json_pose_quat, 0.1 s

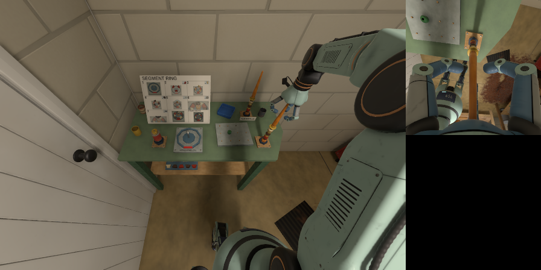R 545 -63 253, 0 0 -100, -18 -98 0, 40, tips 0 -28 132, 24 14 132, -24 15 132. Base. Camera 43 223 713, 57 10 -82, 18 -98 0
{"arm": {"position": [0.545, -0.063, 0.253], "rotation": [0.000, -0.996, 0.091, -0.002], "gripper": 0.040, "thumb": [0.000, -0.028, 0.132], "index": [0.024, 0.014, 0.132], "middle": [-0.024, 0.015, 0.132]}, "base": [0.000, 0.000, 0.000]}

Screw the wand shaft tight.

{"arm": {"position": [0.539, -0.065, 0.270], "rotation": [-0.001, -0.996, 0.090, -0.003], "middle": [-0.025, 0.015, 0.133]}}
